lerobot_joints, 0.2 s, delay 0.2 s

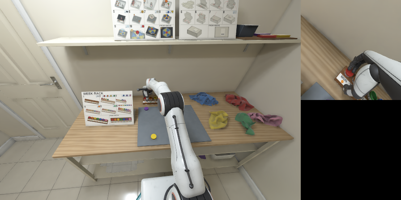R joints -6 49 63 -5 33 -14, 880 119 74, 3 1 -100, 99 16 3, 55, tips 21 27 176, 33 104 177, 9 104 177, -14 58 94, -30 56 85. Torso joints 458. Base. Camera 26 149 736, 77 -7 -63, -9 -100 0
{"j1.pos": -6.2, "j2.pos": 49.1, "j3.pos": 63.4, "j4.pos": -4.6, "j5.pos": 33.3, "j6.pos": -14.1, "grip.pos": 41, "thumb_x.pos": 21.2, "thumb_y.pos": 26.9, "thumb_z.pos": 176.3, "index_x.pos": 33.3, "index_y.pos": 103.5, "index_z.pos": 177.2, "middle_x.pos": 8.8, "middle_y.pos": 103.7, "middle_z.pos": 176.9, "ring_x.pos": -14.1, "ring_y.pos": 57.6, "ring_z.pos": 93.7, "little_x.pos": -30.2, "little_y.pos": 55.5, "little_z.pos": 84.5, "t1.pos": 458.5, "forward.pos": 0.0, "left.pos": 0.0, "turn_left.pos": 0.0}

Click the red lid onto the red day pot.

{"j1.pos": -6.2, "j2.pos": 49.5, "j3.pos": 60.8, "j4.pos": -6.7, "j5.pos": 37.8, "j6.pos": -14.6, "grip.pos": 51, "thumb_x.pos": 21.2, "thumb_y.pos": 23.9, "thumb_z.pos": 176.3, "index_x.pos": 34.2, "index_y.pos": 115.1, "index_z.pos": 179.0, "middle_x.pos": 8.7, "middle_y.pos": 115.4, "middle_z.pos": 179.5, "ring_x.pos": -14.2, "ring_y.pos": 57.6, "ring_z.pos": 93.3, "little_x.pos": -30.4, "little_y.pos": 55.5, "little_z.pos": 84.1, "t1.pos": 457.9, "forward.pos": 0.1, "left.pos": 0.0, "turn_left.pos": 0.0}
